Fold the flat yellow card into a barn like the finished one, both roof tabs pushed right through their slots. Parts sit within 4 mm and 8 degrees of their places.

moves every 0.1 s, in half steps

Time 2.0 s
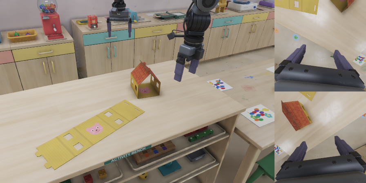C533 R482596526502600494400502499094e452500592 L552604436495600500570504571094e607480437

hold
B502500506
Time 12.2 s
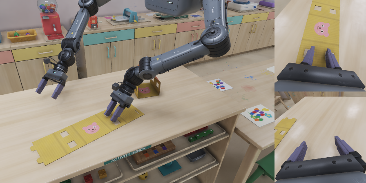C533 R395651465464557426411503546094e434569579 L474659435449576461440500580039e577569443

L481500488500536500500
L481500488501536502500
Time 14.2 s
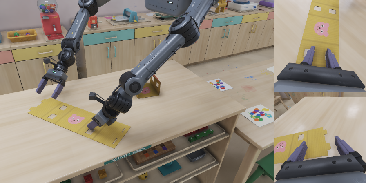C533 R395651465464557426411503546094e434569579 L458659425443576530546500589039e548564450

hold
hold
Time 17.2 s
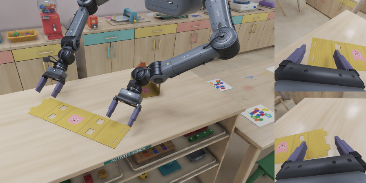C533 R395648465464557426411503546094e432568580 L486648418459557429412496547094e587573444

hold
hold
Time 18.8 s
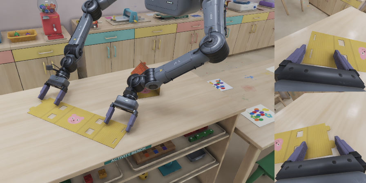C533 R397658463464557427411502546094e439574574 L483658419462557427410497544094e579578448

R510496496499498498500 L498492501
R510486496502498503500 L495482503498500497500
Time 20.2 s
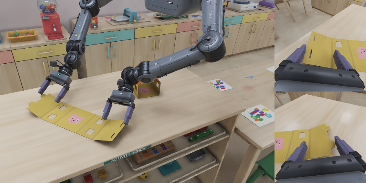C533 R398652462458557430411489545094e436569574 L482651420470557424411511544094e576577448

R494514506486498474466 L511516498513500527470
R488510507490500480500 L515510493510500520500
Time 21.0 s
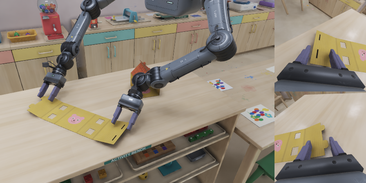C533 R393656465466557425410505544060e437573577 L488655417461557428411495544064e584575446

hold
hold
L502500499
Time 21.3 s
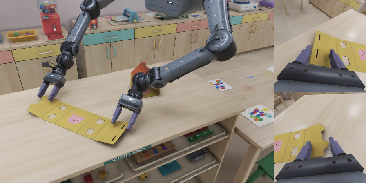C533 R392656465466557425410505544060e437573576 L488655417461557428411495544064e584575446

hold
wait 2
R502502499 L497500502
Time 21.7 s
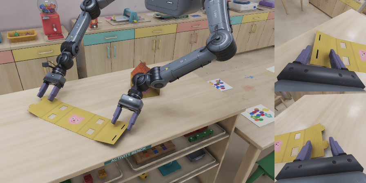C533 R392656465466557425410505544060e437573576 L488655417461557428411495544064e585575446

R505502497 L495502503
R508502497 L492502505
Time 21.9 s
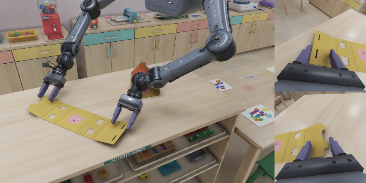C533 R393656465466557425411505544060e437573576 L487655418461557428411495544064e584575446

R510500496 L490500506
R507488496 L490486506502500499500
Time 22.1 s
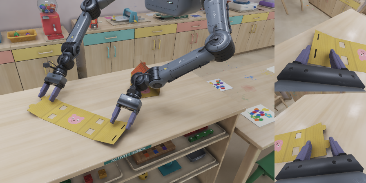C533 R394656465466557425411505545060e437573576 L486655418461557428410495544064e583576446

R508470495 L490468506507500496500
R512458493 L484456508516502492500
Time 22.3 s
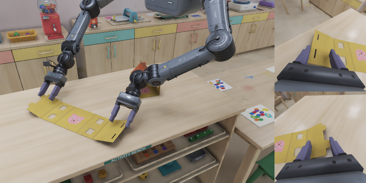C533 R394653464465557425411504545060e435571577 L486652419462559429410496544064e584575446

R516454492 L480452510526502488500
R520450490499500498500 L476448511530502488500
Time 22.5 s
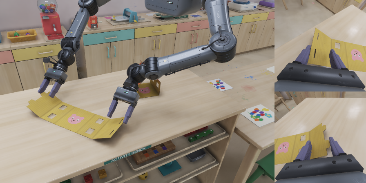C533 R396648464466557425411504545060e433568579 L483647420464567435410495544064e587578447

R521452489 L473448513530502488500
R525452487 L471448514533502489500
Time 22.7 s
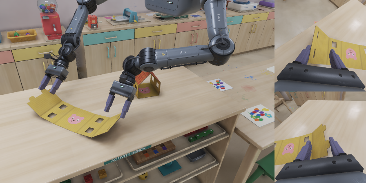C533 R398642462466557425411505545060e431565581 L480641421467576443411494544064e584583451

R531454485 L466450517534502490500
R536454482 L462454522536504494500e406504520
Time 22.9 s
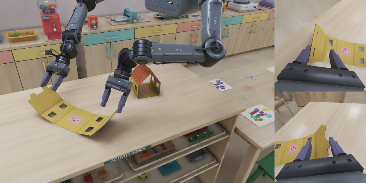C533 R402637461466557425411505545060e430563581 L477635423469583454411492544064e576586454

R538458481e493474493 L457456525537504495500e404478506
R537462479 L458460524538504500500e426460492
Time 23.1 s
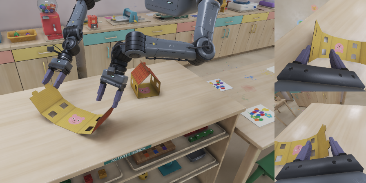C533 R406632459466557425411505545060e429560581 L472631425470589467411487544064e566584455

R533470481 L460464523536506508500e461454480
R534476483 L467470519534506512500e487456475
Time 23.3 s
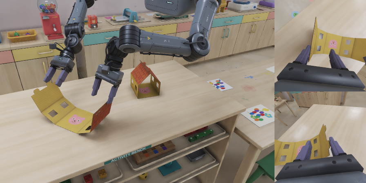C533 R409629457466557425411505545060e429559579 L468627428467592480413478544064e561579453

R539478483 L469474518533506515500e495460477
R536480482 L467476516532506517500e502466480
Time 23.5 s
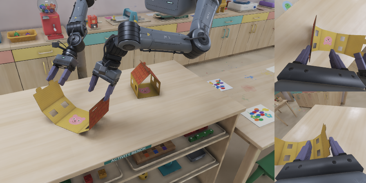C533 R414626455466557425411505545060e429558578 L464624430462592492415468542064e560575450

R531484482 L472480515531508518500e505472482
R529488486 L475482516529510520500e511478484
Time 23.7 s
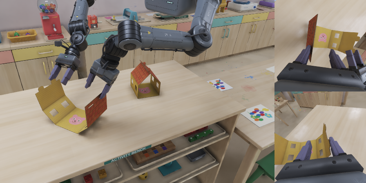C533 R417624453466557425411505545060e430557577 L461621432455589504419458540064e561572448

R527488487500500496500 L475484513528510522500e511486488
R527490487498500494500 L477486512528510525500e507498496
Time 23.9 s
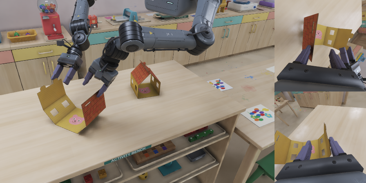C533 R420623451467557425411506545060e430557575 L458620433449584515424447538064e562570447

R525492487497500495500 L477488512527510523500
R527494487497500495500 L475490513523508525500
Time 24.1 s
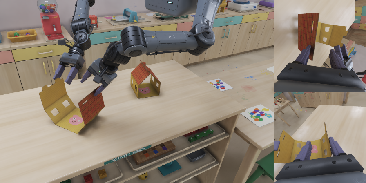C533 R423622450468557424411509545060e431557574 L456618434442577526431437535064e561570447

R527494487496500493500 L474490514519504530500
R529494486497500492500 L476494515518500531500
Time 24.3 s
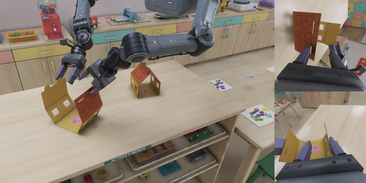C533 R426621448469557424411511545060e431558574 L453617436434568533439427531064e562573448

R533496484497500492500 L475494513517500534500
R528498485496500493500 L477496512515500531500
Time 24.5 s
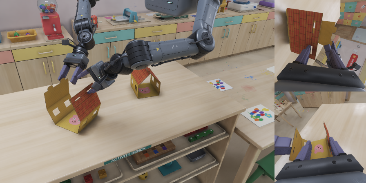C533 R430620447471557423412514544060e432558572 L450616437426557537450418526064e564576450

R520500490 L482498509511500521500
R502498499498500497500 L500498500507500512500
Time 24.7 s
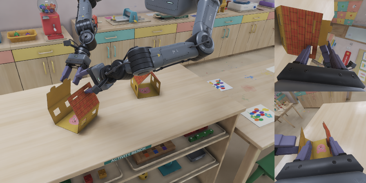C533 R432620445471556422412516544060e433559571 L448616439422548539457413522064e564579451

R479496511497500495500 L525496487
R453500523497500492500 L554502473501500502500
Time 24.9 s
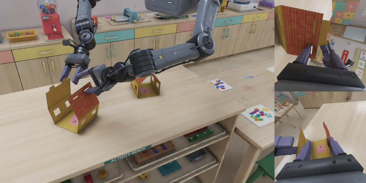C533 R430620446472556422412518544060e432559573 L450616437421546540459411521064e566579451

R432508534497498492500 L576508463
R420518541495498492500 L586520457
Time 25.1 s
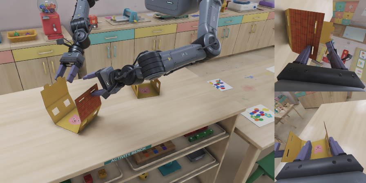C533 R423621450475556421413522544060e430559578 L459617433421546540459411521064e573580450

R420530541495500492500 L585530458
R423540539496500490500 L580544461500500500500
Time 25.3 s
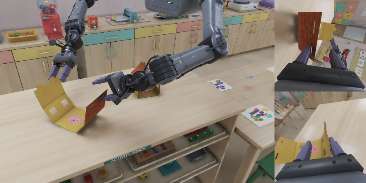C533 R414624455477555420413526543060e428560582 L468620428421546540459411521064e579579449

R425552535496500490500 L575558462
R444550528492500488500 L567554467
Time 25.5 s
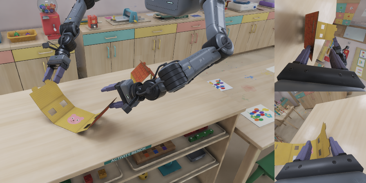C533 R405630459479555419414529543060e428562585 L477626424420546540459411521064e583579448

R473532517490500480500 L557534474
R489516509487500475500 L548520472
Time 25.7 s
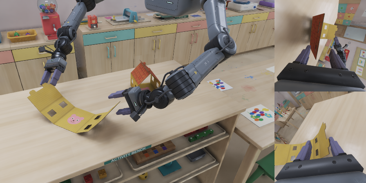C533 R402634461483553417417537541060e429565586 L483630421420546540459411521064e586579448

R493512507486502474500 L541518464
R494514506488500474500 L532518461500500500460
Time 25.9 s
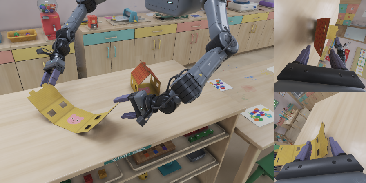C533 R401635462488550414421548539060e430568587 L488632417420546540459411521064e585577446

R494512506488500474500 L523520457500500500460e455462481
R494510506488500477500 L515518457500500500460e448456481
